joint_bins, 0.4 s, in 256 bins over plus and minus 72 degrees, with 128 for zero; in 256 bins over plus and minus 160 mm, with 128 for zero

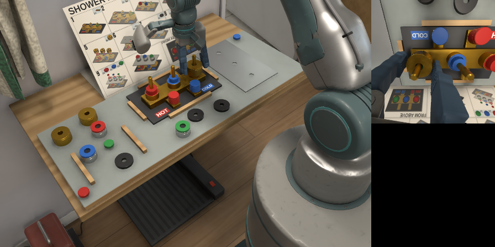R joints 3 41 103 0 35 12, 582 -26 79, 1 0 -100, 25 97 0, 55. Torso joints 185. Camera -152 469 773, 57 -38 -73, -58 -81 -4

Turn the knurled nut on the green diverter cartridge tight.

129 125 135 127 125 41 157 128
